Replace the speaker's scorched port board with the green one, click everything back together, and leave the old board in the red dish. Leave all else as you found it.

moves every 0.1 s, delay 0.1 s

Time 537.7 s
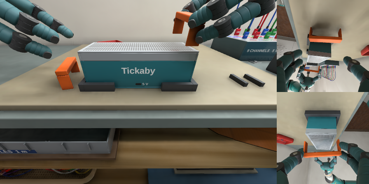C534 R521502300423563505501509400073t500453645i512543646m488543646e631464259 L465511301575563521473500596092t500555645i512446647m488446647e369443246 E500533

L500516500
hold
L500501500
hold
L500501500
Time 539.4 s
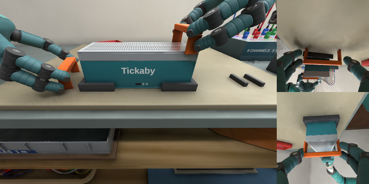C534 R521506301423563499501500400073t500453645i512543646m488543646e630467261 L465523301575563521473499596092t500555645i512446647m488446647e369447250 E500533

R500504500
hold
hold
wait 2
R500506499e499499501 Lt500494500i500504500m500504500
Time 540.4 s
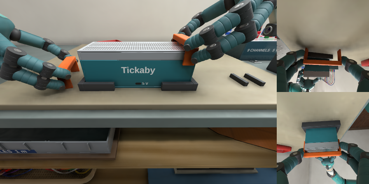C534 R521511301422563499501500400073t500453645i512543646m488543646e630468261 L465523301575563521473500596077t500547645i512453647m488453647e369447250 E500533

R501515500t500541490m500466493 Lt500462491i500529496m500529496
R501514500m500465493 Lt500453485i500537493m500537493
R501513500
R501508500i500466493m500466493 Lt500451483i500542490m500542490
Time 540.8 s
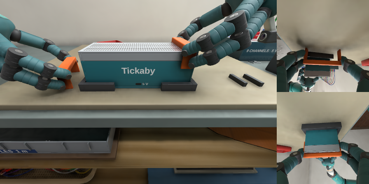C534 R521511301422562499501501400073t500453645i512543646m488543646e630469261 L465523301575563521473499596073t500544645i512454647m488454646e369447250 E500533

R501502500 Lt500452483i500541490
R501498500 Lt500454485i500540491m500540491
R501495500
R500495500500500500500 Lt500455486i500538492m500539492
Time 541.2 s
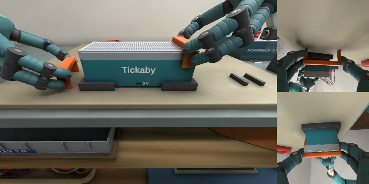C534 R521511301423563499501499400073t500453645i512543646m488543646e630468261 L465523301575563521473500596073t500544645i512454647m488454646e369447250 E500533

L501500500t500456486
R501497500t500542489i500465492m500465492 Lm500538492
Lt500456487i500537492
hold
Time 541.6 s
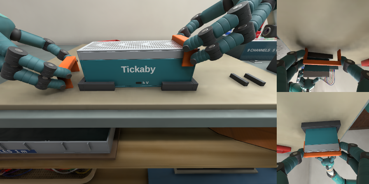C534 R521510301423563498502499400073t500453645i512543646m488543646e630468261 L465523301575563521473500596073t500544645i512454647m488454646e369447250 E500533

R502501500
R502503500
R501503500
hold
hold
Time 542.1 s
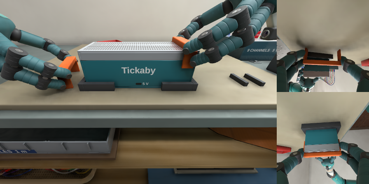C534 R521511301422563499501500400073t500453645i512543646m488543646e630468261 L465523301575563521473499596073t500544645i512454647m488454646e369447250 E500533

hold
R501500500t500532495i500473496m500473496 L500485500
Rt500511500i500491500m500491500 L500469499
Rt500499500i500501500m500501500 L502459499500501500500
R500499500t500498500i500502500m500502500 L507458499501503500500e502484491
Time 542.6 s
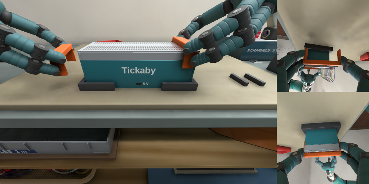C534 R521511301422563499501500400076t500452645i512544647m488544647e630468261 L465512301575563521473500596073t500544645i512454647m488454646e368443246 E500533

Rt500497500i500503500m500503500 L522466500504511501500e507489511
R501498500t500497500i500504500m500504500 L536477500506518501500e514495531
R504490500t500491500i500511500m500510500 L535494500505517500500e517499536
R508481499t500493500i500509500 L525505500503512500500e514504529
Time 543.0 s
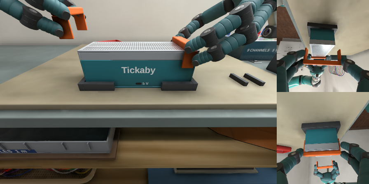C534 R522509301422563499501499400086t500447645i512550647m488550647e630467260 L477501301577563510493493600073t500544645i512454647m488454646e373440255 E500533

R516472498t500496500 L513507500502506500500e507505516
R524465497 Le502503505
R528463497
R528464497
